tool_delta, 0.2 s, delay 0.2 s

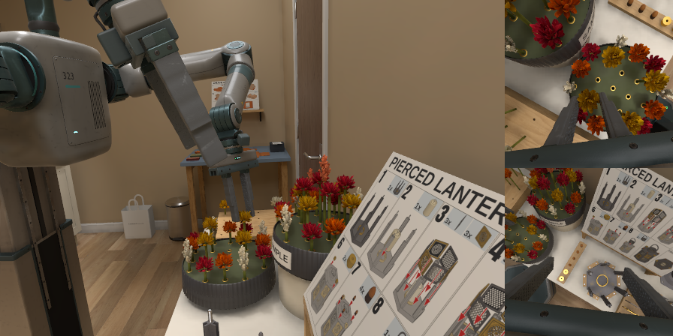R -72 58 395, 35 93 14, 37 0 -93, 128. L -40 306 768, 13 98 -16, -79 0 -61, 38. Base. Camera 475, -1 23 97, 100 5 0

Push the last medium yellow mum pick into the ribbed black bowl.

R500500500 L497500516500500500494 B500500500
